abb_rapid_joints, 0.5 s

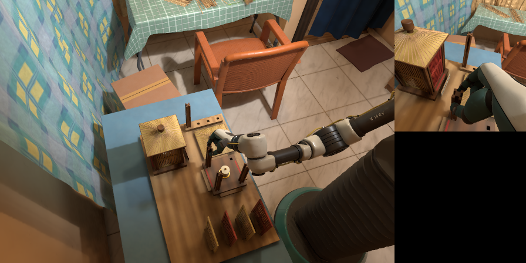R joints 31 10 71 -31 -79 106, 589 -434 190, 50 -7 -86, -16 -99 -1, 8, tips 15 29 124, 16 61 125, 7 45 62, -10 42 56, -22 41 51. Torso joints 431. Base. Camera 844 -23 1100, -23 -47 -85, -91 42 1
MoveAbsJ [31.4,10.5,70.7,-30.9,-79.3,105.7], vmax, fine, tool0;
g_MoveTo 8.4;
Set_thumb [15.2,29.4,124.0];
Set_index [15.8,60.7,125.1];
Set_middle [6.6,44.9,62.4];
Set_ring [-10.3,41.9,56.1];
Set_little [-22.0,41.4,50.9];
Set_torso [430.9];
Set_base [0.0,0.0,0.0];

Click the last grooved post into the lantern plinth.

MoveAbsJ [32.9,10.9,73.9,-30.1,-83.2,103.0], vmax, fine, tool0;
g_MoveTo 23.3;
Set_thumb [15.2,20.0,124.1];
Set_index [15.1,73.4,125.2];
Set_middle [6.6,42.9,71.8];
Set_ring [-10.2,40.0,63.9];
Set_little [-21.2,39.5,57.1];
Set_base [0.0,0.1,0.0];
